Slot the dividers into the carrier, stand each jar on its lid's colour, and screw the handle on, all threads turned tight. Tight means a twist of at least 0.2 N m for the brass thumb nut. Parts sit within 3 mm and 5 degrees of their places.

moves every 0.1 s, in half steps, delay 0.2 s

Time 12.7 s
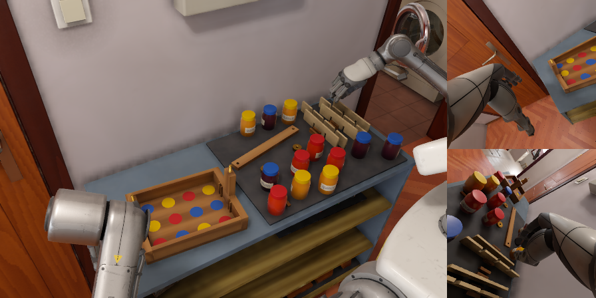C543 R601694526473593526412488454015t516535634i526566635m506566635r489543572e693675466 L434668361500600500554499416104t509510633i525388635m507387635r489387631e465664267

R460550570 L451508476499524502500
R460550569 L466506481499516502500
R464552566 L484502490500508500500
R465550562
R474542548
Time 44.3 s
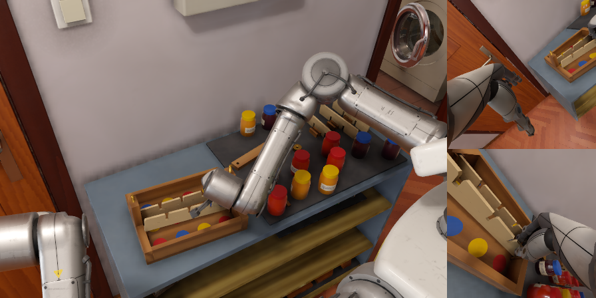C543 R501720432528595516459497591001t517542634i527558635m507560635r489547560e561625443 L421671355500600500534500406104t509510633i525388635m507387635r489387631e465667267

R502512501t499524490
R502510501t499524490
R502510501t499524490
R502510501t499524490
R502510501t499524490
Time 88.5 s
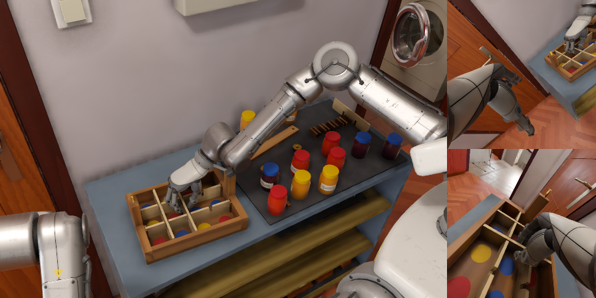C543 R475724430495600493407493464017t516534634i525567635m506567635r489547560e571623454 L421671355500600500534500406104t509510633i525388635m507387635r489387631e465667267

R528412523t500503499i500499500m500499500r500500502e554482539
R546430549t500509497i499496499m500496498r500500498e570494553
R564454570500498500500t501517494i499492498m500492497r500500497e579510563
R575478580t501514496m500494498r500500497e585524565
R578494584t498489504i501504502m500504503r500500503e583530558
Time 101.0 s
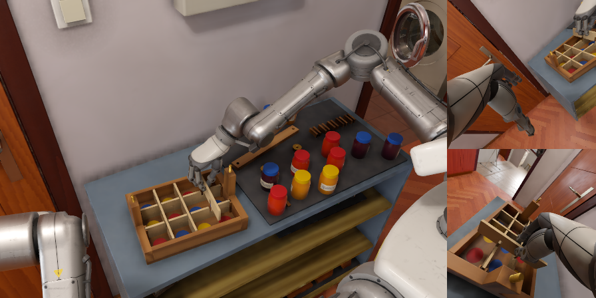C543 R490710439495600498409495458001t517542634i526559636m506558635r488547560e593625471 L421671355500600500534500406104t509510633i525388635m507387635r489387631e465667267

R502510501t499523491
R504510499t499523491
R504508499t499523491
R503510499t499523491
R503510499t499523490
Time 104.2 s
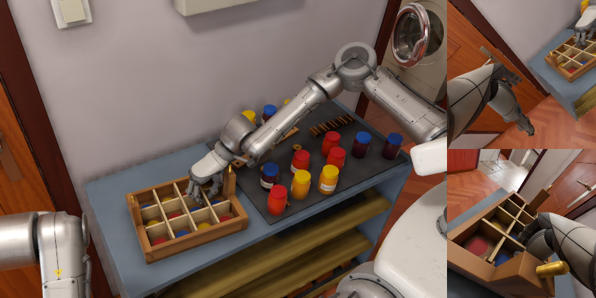C543 R490724439496600498410495457017t516533633i525567636m507566635r488547560e590634472 L421671355500600500534500406104t509510633i525388635m507387635r489387631e465667267

Rt500501500
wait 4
R503498497
hold
hold
R503474497t500499500i500502500m500501499r501498505
R505448498t499496500i500505500m500504500r501496511
R505420498t499492500i500508500m500508500r501496508
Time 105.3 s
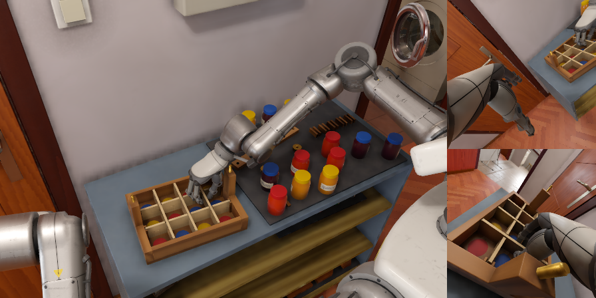C543 R490724439496600498410495457016t516534634i525566635m507567636r488547560e590634472 L421671355500600500534500406104t509510633i525388635m507387635r489387631e465667267

R504406499498500499500t498490500i500510500m500510500r500499506e516458497
R503396499t498489500i500511500m500511500e517456495
R507394498t498489500i500511500m500511500e521454495
R529404502500498500500t498490500i500510500m500510500
R555420507501496498500
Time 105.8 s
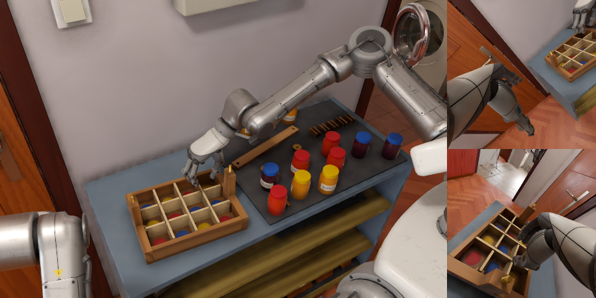C543 R490701439495600497410494457042t514522634i525580635m507580635r489543571e595622471 L421671355500600500534500406104t509510633i525388635m507387635r489387631e465667267

R580450514501494498500
R598478516501494498500e583486524
R606502519501494498500e585494522
R608512518501492496500e586502520
R608520518501492496500e587510519
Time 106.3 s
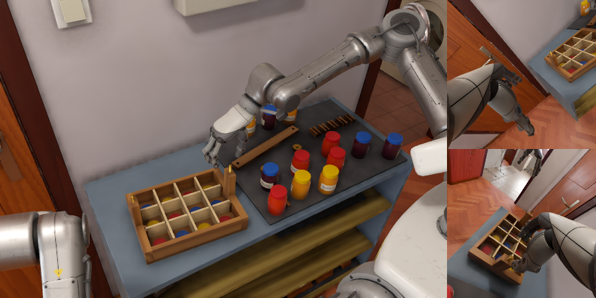C543 R508686442496600498411495454058t513514634i525588635m507588635r489543571e612613475 L421671356500600500534500406104t509510633i525388635m507387635r489387631e465667267

R606522517501492496500e588514515
R606524517501494496500e588516510
R606524517501494496500e589518507
R606528517499492496500e589518502
R604534518499492496500e586520497
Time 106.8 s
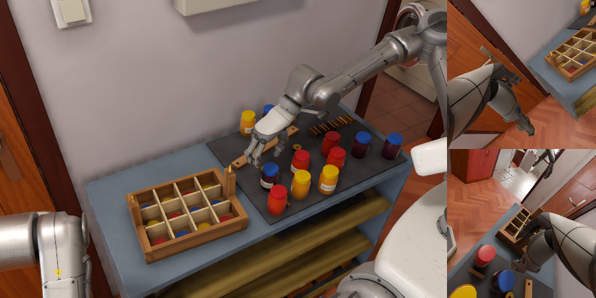C543 R536691446497600499415498448058t513514634i525588635m507588635r489543571e637614479 L421671355500600500534500406104t509510633i525388635m507387635r489387631e465667267

R596542516501494496500
R584550513501494498500
R561552509
R534546506
R515528501
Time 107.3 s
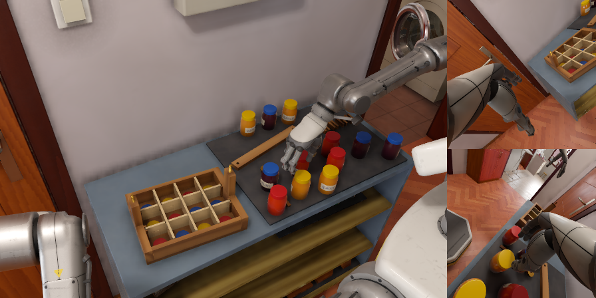C543 R560702451499600500418499443058t513514634i525588635m507588635r489543571e660620478 L421671355500600500534500406104t509510633i525388635m507387635r489387631e465667267

R504508499501500498500
R503500499
hold
hold
R502504501
R501512503
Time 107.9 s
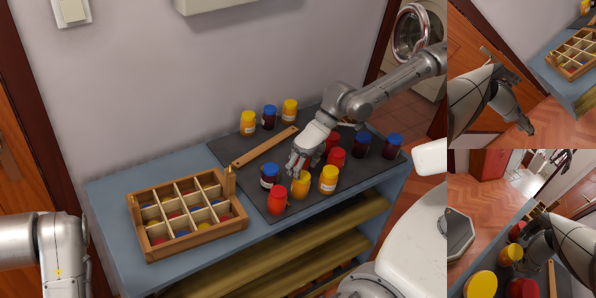C543 R563707451500600500418500443058t513514634i525588635m507588635r489543571e663623478 L421671355500600500534500406104t509510633i525388635m507387635r489387631e465667267

R503524503
R504532501e489510507
R503526499
R501514498
R503506499
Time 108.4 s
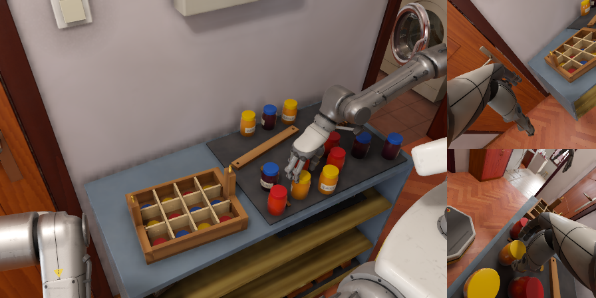C543 R563711452500600500418500443058t513514634i525588635m507588635r489543571e662625479 L421671355500600500534500406104t509510633i525388635m507387635r489387631e465667267

hold
hold
hold
Rt501506500i500497500m500497500
R502498501t501509500i500493500m500493500
Rt502511500i500490500m500490500
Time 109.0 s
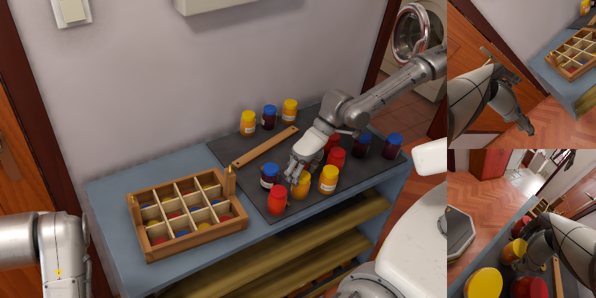C543 R563714452500600500418500443058t513514634i525588635m507588635r489543571e661625479 L421671355500600500534500406104t509510633i525388635m507387635r489387631e465667267

Rt501504500i500490500m500489500
Rt500499500i500499500m499500500
Rt501515497i500495499m499495498r500500499
Rt503533490i499489497m499488495r500500497
Rt505543484i498481495m500481493
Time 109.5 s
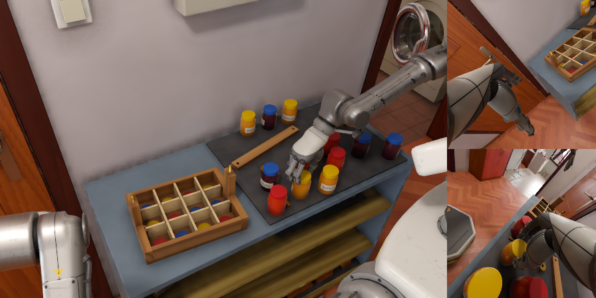C543 R563713452500600500418500443044t513520635i525579635m507580636r489543571e661625479 L421671355500600500534500406104t509510633i525388635m507387635r489387631e465667267

R503498499t504540485m500480493r500500497
R503496499t504540485i498478494m500478492r500500497
R503486499t504540485r500500497
R503472499t504540485r500500497
R501448498t504538486i497480495m499479493r500501497
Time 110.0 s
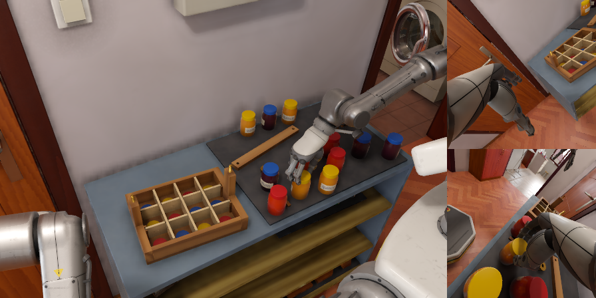C543 R563713452500600500418500443039t514524634i526579635m507580635r489544566e661625479 L421671355500600500534500406104t509510633i525388635m507387635r489387631e465667267

R501420498t504536487i497482495m499481493r500501497
R491408490500504500500t503535488i497482496m499482494r500501497e505460485
R468410476500512500500t503534489i497483496r500501498e483454489
R443430463500522500500t503533489r500501498e453456496
R424456451500532500500t503533489r500502499
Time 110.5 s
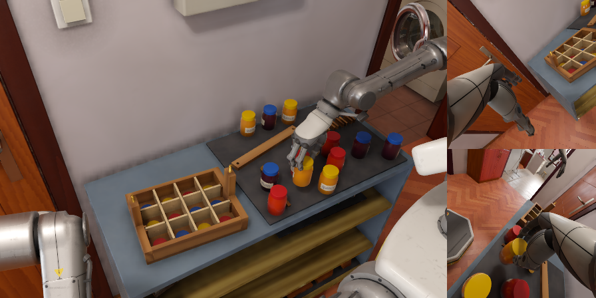C543 R561695450500600500417500445039t514524634i526579635m507580635r489545562e664619476 L421671355500600500534500406104t509510633i525388635m507387635r489387631e465667267

R413480447500536500500t503533489i498483496m499483494
R408492443499538502500t503533489
R406502447499538502500t503533489
R405506451499538502500t503533489
R403508456499538504500t503533489
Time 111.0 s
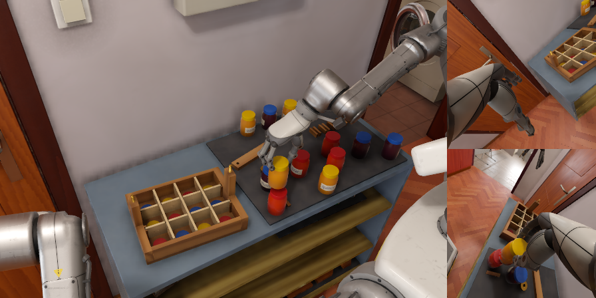C543 R542687439501600500405501469039t514524634i526579635m506580635r489547560e644610477 L420671355500600500534500406104t509510633i525388635m507387635r489387631e465667267

R402508458501538504500t503533489
R402508465501538503500t503533489e377522481
R399506468501538503500t503533489e377514468
R398506470501538503500t503533489e381512459
R399508474501538503500t503533489e385514452
